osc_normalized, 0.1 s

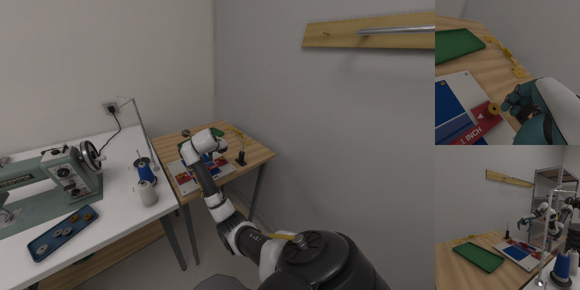R 509 -385 122, 20 -10 -97, 40 -90 18, 49, tips 15 14 124, 24 77 125, 6 80 125, -10 40 66, -22 39 60. Base. Head -38 35. Camera 62 -58 567, 65 -50 -58, -61 -79 0

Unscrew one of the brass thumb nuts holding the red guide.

[0.041, -0.072, -0.035, 0.030, 0.036, -0.081, 0.06, 0.000, 0.013, 0.000, 0.000, 0.000, 0.000, 0.000, -0.015, 0.000, 0.000, 0.000, 0.000, 0.000, 0.000, 0.000, 0.000, 0.000, 0.000, 0.000, 0.000]
